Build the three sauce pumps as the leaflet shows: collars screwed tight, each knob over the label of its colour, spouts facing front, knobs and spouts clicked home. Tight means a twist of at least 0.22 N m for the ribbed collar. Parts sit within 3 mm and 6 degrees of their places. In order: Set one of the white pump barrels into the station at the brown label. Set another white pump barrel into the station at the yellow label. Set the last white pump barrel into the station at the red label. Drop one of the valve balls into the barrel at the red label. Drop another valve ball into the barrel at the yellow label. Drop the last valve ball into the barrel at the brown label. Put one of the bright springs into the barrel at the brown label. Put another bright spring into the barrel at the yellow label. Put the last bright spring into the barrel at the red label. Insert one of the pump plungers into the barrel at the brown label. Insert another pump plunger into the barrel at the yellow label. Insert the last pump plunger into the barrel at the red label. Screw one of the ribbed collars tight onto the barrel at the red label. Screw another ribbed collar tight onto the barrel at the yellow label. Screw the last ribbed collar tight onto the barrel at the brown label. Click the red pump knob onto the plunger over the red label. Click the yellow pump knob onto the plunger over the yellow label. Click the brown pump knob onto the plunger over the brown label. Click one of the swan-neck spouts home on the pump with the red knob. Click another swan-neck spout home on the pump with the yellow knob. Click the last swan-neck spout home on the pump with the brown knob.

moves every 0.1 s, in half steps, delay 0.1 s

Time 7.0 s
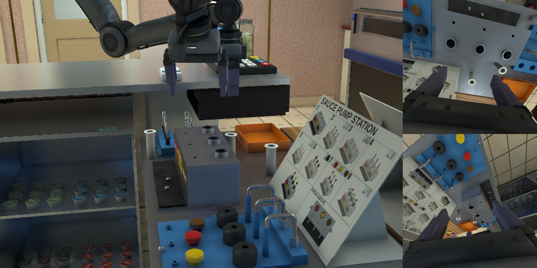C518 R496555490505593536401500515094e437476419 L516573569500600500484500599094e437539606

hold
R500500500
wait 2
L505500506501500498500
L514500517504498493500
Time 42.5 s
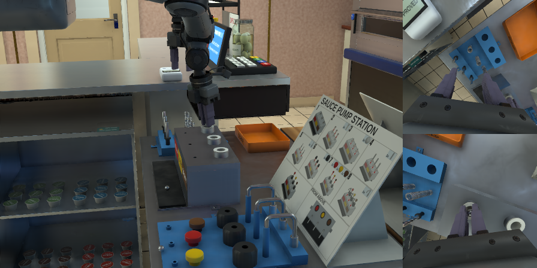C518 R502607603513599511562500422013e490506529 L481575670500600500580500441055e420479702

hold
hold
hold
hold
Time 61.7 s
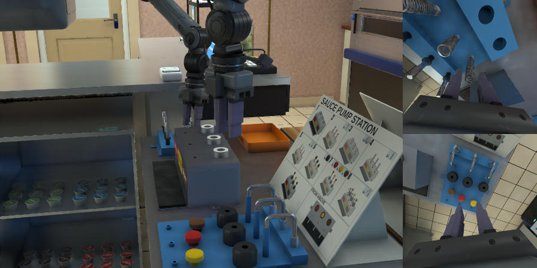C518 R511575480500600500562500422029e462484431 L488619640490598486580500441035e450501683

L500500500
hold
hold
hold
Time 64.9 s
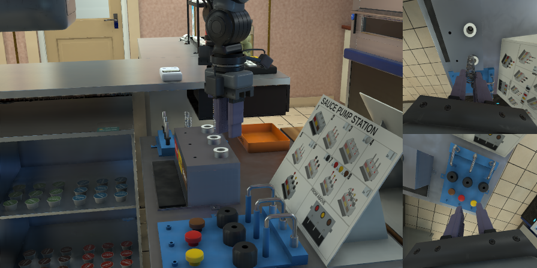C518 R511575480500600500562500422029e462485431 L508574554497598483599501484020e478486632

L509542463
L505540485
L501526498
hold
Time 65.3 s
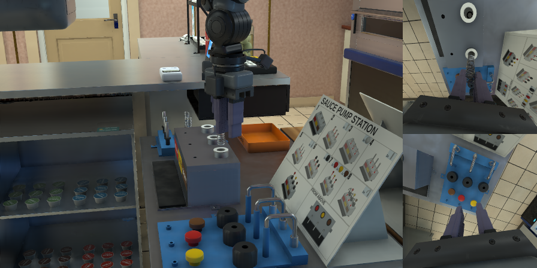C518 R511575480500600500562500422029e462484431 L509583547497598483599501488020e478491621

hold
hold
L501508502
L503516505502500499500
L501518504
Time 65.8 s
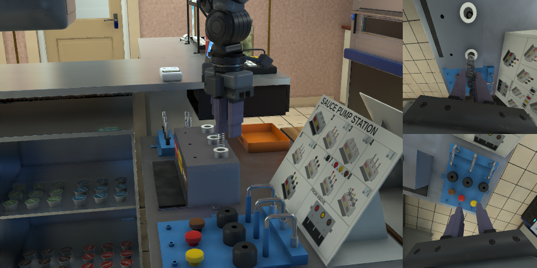C518 R511575480500600500562500422029e462484431 L510584547498598482599500488020e478492621

L500516500
hold
hold
hold
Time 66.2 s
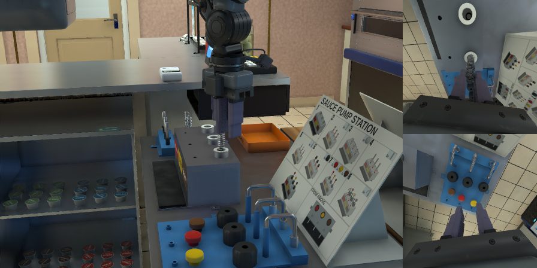C518 R511575480500600500562500422029e462484431 L510587548498599483599500488020e478494620

L500514500
L500532500
L500550500
L500560500
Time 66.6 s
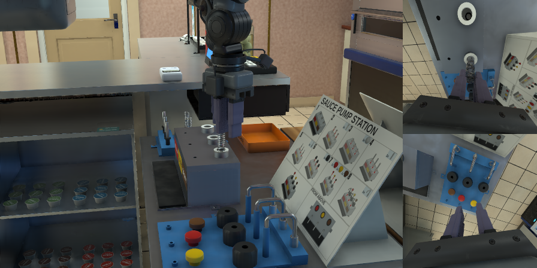C518 R511575480500600500562500422029e462484431 L510590548498599484599500488020e478496619

L498560499
L500554500
L500540500
L500526500500500500516
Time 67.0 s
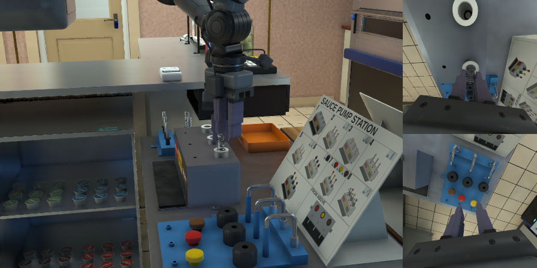C518 R510575480500600500562500422029e462484431 L510603548498599483599500488020e476504617

L500512500
hold
hold
hold
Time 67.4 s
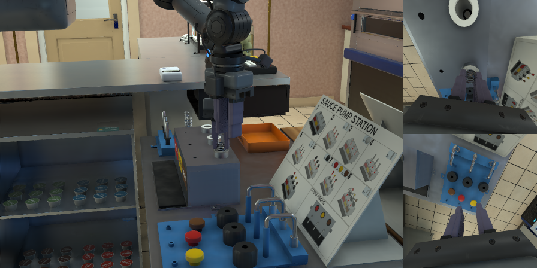C518 R511575480500600500562500422029e462484431 L510606548498599483599500488025e476506615

hold
hold
hold
L499480504
L496464513e507472525
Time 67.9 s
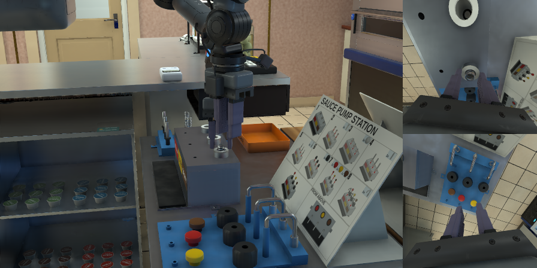C518 R511575480500600500562500422029e462484431 L510606548498599484599500488036e476506616

L491466545502502501500e505468554
L483478580504506501500e502474578
L479492600504508499500e496480593
L477502606504508499500e489486595
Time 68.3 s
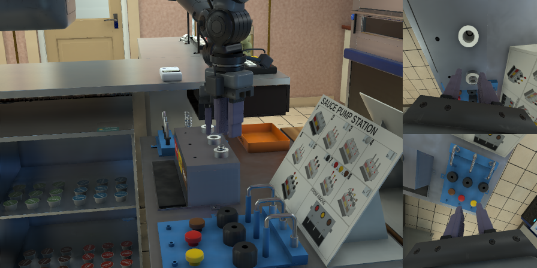C518 R511575480500600500562500422029e462484431 L507599560498599485599500485036e477500627

L475506607504506501500e484488591
L476506610506506500500e478488587
R500500500 L476506610506508500500e476488581
L477506608504508499500e473484578
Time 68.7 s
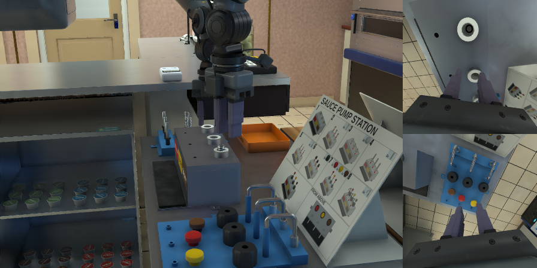C518 R511575480500600500562500422029e462484431 L502601584498599489598500480036e474497647

L477506608504508499500
L476506610504508499500
L477510608504508499500
L477514608506508500500
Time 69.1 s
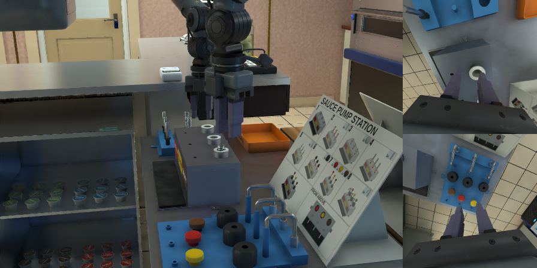C518 R511575480500600500562500422029e462484431 L497602608498600492597500474036e466494665

L477516608506506500500e458488558
L477518608504506499500e451488559
L477522606504506499500e448500556
L477526606504506499500e442512556
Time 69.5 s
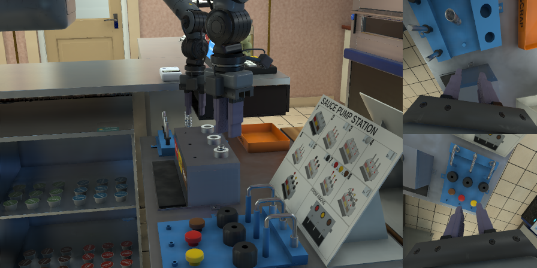C518 R511575480500600500562500422029e462484431 L491605632499600496595500469036e456492678

L476526601504508499500e441514551
L478522596505508497500e448510541
L486516575e458512529
L489512551502502499500e467516521
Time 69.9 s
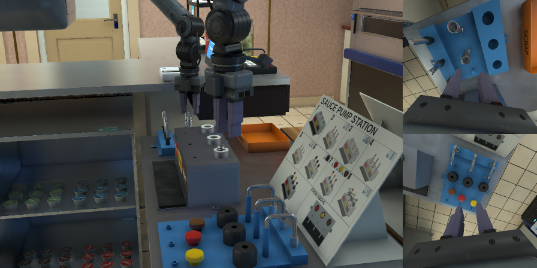C518 R511575480500600500562500422029e462484431 L487611653500600499593500464036e444494689

L495506526e482508511
Le495506503
L502500501500500500500
hold
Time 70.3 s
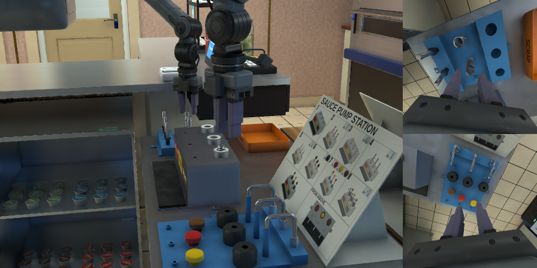C518 R511575480500600500562500422029e462484431 L486612658500600500593500463036e439496692

L500502500
L502514499
L503528497
L501532496
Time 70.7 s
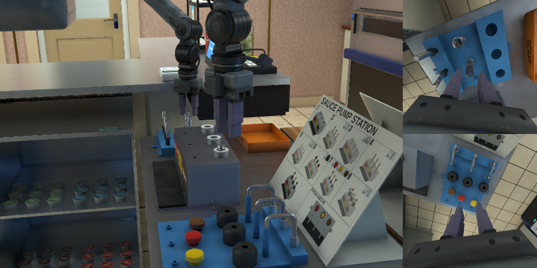C518 R511575480500600500562500422029e462484431 L486614658500600500593500463036e439497692

L500528500
L499516502
hold
hold
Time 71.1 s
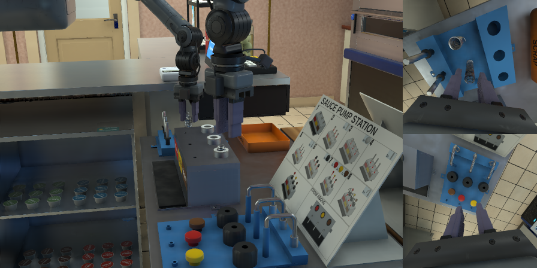C518 R511575480500600500562500422029e462484431 L486619658500600500593500463036e441500690

L500498500500500500480
hold
hold
hold
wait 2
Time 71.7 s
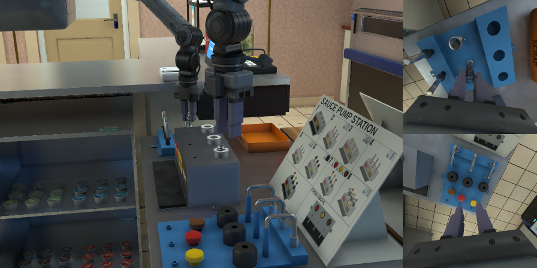C518 R511575480500600500562500422029e462484431 L486619658500600500593500463020e441500690

hold
L501500498500500500494
hold
L500500500
hold
L500498500
L500484500
L502464501
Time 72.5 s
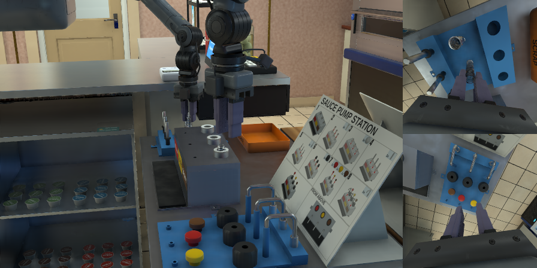C518 R510575480500600500562500422029e462484431 L486619658500600500593500463020e441500690

L502442499
L502426494
L504420480e496458507
L508424467499502502500
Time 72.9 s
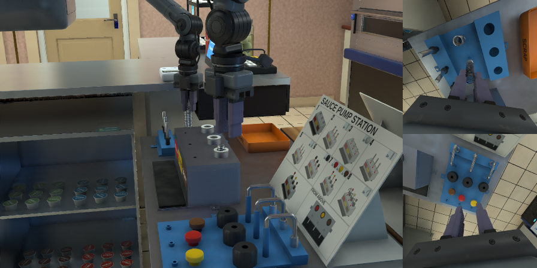C518 R510575480500600500562500422029e462484431 L486607657500600500593500463020e438495693

L514432446499506502500
L516436430500508500500
L519442420500508500500
L519448416499508502500e552474459
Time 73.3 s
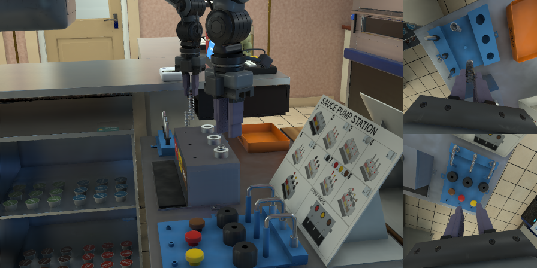C518 R510575480500600500562500422029e462484431 L489591646500600500592500460020e442488691

L519450414500508500500
L522450413500510500500
L520456410500508500500e555474441
L521464408500508500500e556460431
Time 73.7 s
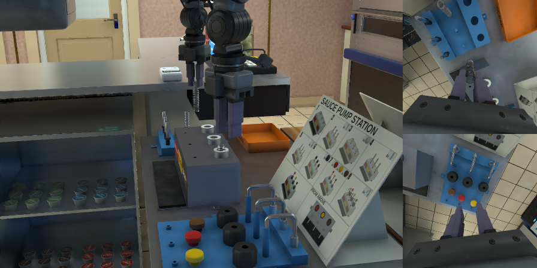C518 R510575480500600500562500422029e462484431 L493580627500600500589500454020e453482682

L524476405500508500500e556468425
L524486403499508502500e552484422
L523494400500508500500
L523498400500510500500
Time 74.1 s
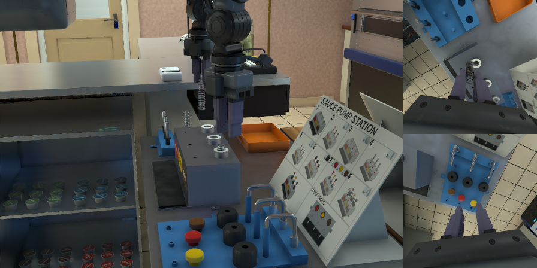C518 R511575480500600500562500422029e462484431 L498574606500600500586500449020e465476665

L523500400498510499500
L522504404498508499500e532494407
L519518414500508500500e527492410
L517534428501508498500e521512423
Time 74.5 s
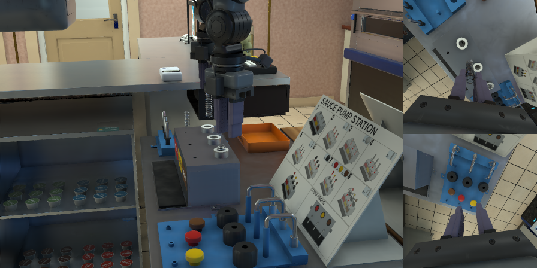C518 R511575480500600500562500422029e462485431 L503574585499600500582500443020e474476646

L511544457e512522453
L503540484
L501522498
L501506502
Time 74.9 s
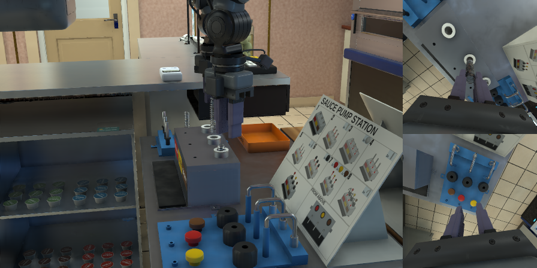C518 R510575480500600500562500422029e462485431 L505583574500600500580500440020e477480633

hold
hold
L499508502
L501516504
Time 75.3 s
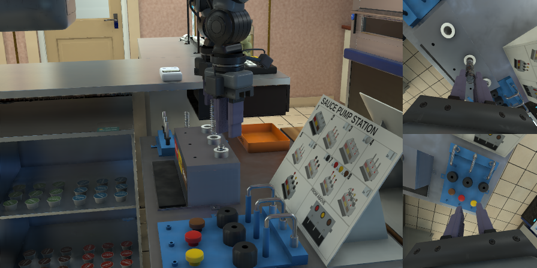C518 R510575480500600500562500422029e462485431 L505583574500600500580500440020e477481634

L501518504
L501516502
hold
hold
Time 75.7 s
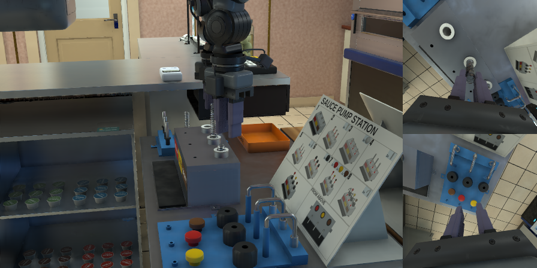C518 R510575480500600500562500422029e462485431 L506587575500600500580500440020e477483634

hold
L498516499
L498534499
L498550499
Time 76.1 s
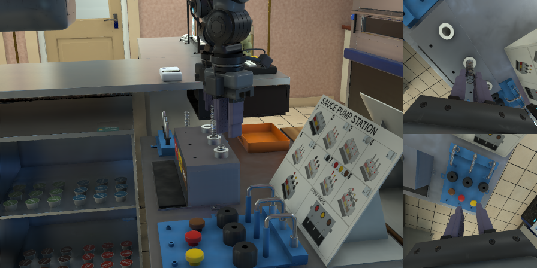C518 R511575480500600500562500422029e462485431 L506588575500600500580500440020e477484633

L500562500
L500564500
L500556500
L500540500
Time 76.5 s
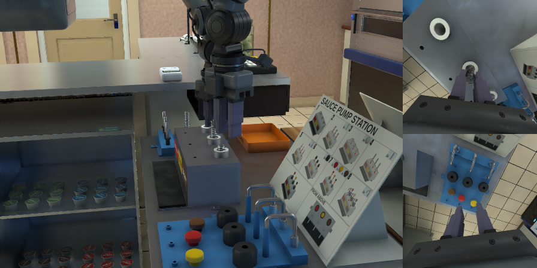C518 R510575480500600500562500422029e462485431 L505601575500600500580500440020e478492631

L500524500500500500515
L500512500
hold
hold
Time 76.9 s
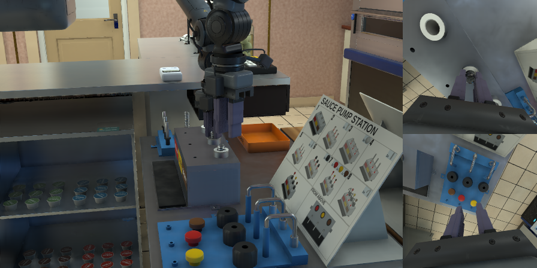C518 R511575480500600500562500422029e462485431 L505607575500600500580500440024e477497629

hold
hold
L501482504
L499466512500498500500
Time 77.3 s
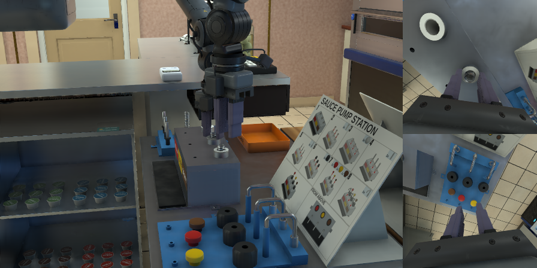C518 R510575480500600500562500422029e462485431 L505607575500600500580500440035e477497629

L495468532500486500500e498472535
L487480550500474500500
L482494574500466500500
L480506590500460500500
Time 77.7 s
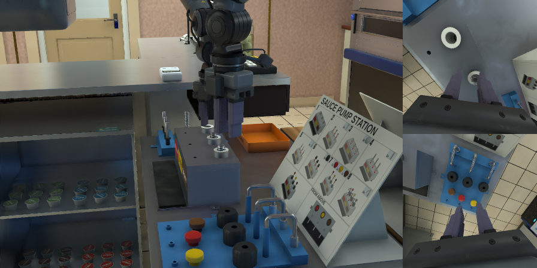C518 R511575480500600500562500422029e462485431 L504601583500600500588500452035e477492637

L477512600499456502500
L476514601499454502500
L476514601500454500500e461502584
L476514601500454500500
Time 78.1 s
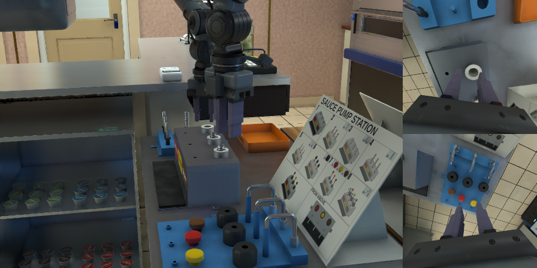C518 R511575480500600500562500422029e462485431 L499604605500600500599500484035e470494657

L478512602500454500500
L476512601500454500500
L476512601502454501500e445502567
L476514601501454502500e445498561
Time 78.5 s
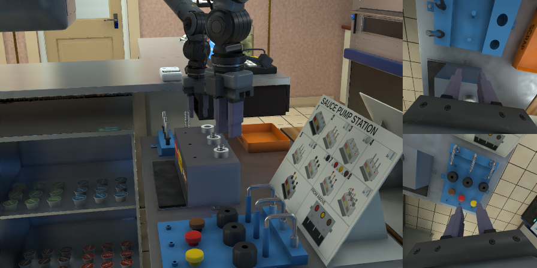C518 R511575480500600500562500422029e462485431 L494606628500600500598500519035e459495675

L478514602500456500500e441498558
L478514602500456500500
L478512602500454500500
L476512601500454500500
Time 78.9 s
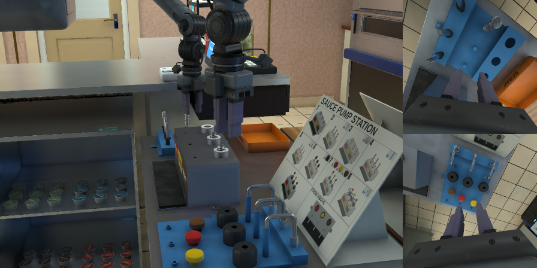C518 R510575480500600500562500422029e462485431 L489609650500600500586500551035e446495687

L478512598500456500500
L480512590500460500500
L485510571502468501500e468498518
L490506547502478501500e483496509
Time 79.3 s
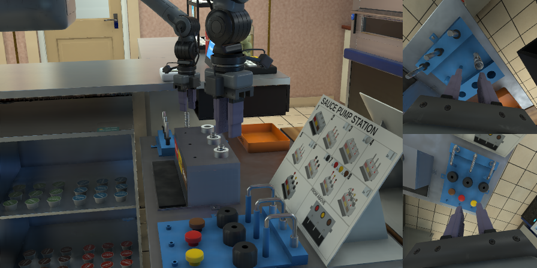C518 R510575480500600500562500422029e462485431 L484612671500600500565500576035e433496696

L497502524
L498500508500498500500
hold
L501500498
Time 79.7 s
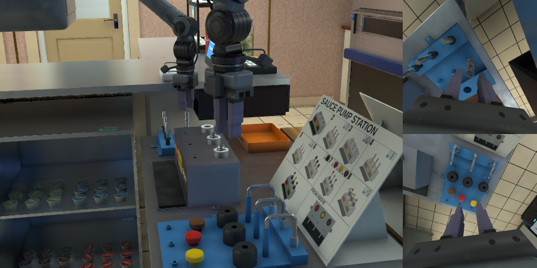C518 R511575480500600500562500422029e462485431 L483612676500600500560500580035e431496697

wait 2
L502514499
L504528499
L502532499
L501526498
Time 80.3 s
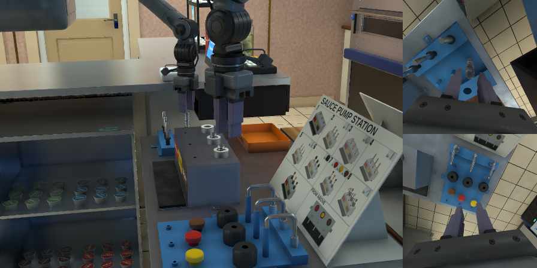C518 R511575480500600500562500422029e462485431 L484615675499600500560500580035e432497696

L500514500
hold
hold
L500500500501500498481
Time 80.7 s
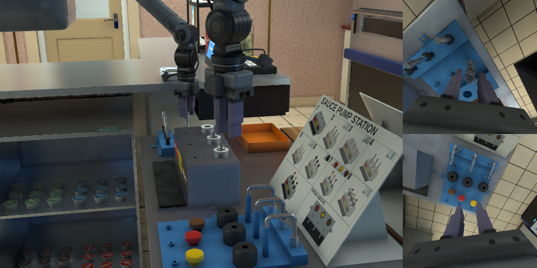C518 R511575480500600500562500422029e462485431 L484619675499600500560500580035e433499695

hold
hold
hold
hold
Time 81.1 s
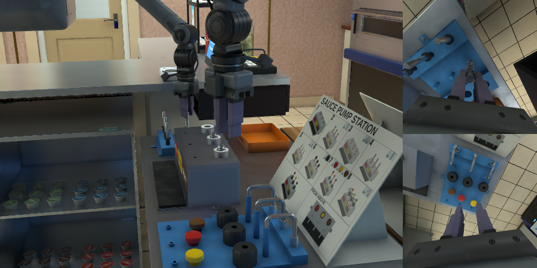C518 R511575480500600500562500422029e462485431 L484619675500600500560499580020e433499696

hold
L500500500499500502495
hold
L500500500500500500500
hold
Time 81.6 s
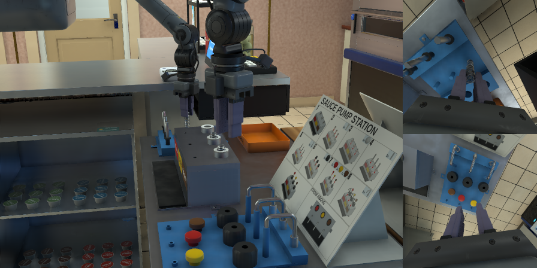C518 R511575480500600500562500422029e462485431 L484619675500600500560500580020e433499695

hold
L502482501
L502460501
L499436502
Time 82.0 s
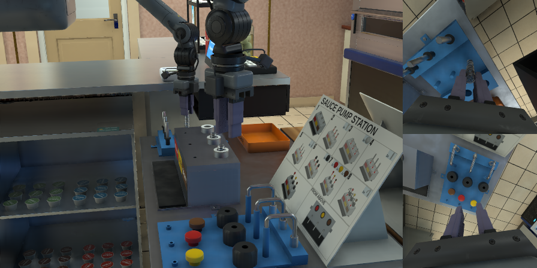C518 R510575480500600500562500422029e462485431 L484616675500600500560500580020e432499696

L501422498e481460513
L505422485500506500500
L508428465500514500500
L514442437499530502500
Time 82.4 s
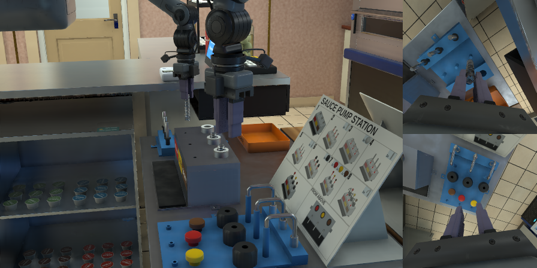C518 R511575480500600500562500422029e462484431 L484600673501600500562499578020e428491699

L520454416499544502500
L526462405500550500500e557476471
L524464403500550500500
L524462405500550500500
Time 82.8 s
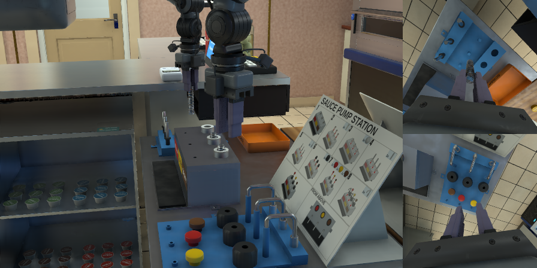C518 R510575480500600500562500422029e462484431 L489590655500600500584500554020e436486695

L524462405499548502500
L524462403499548502500
L524464403500550500500e560474445
L522464404498548499500e554472443
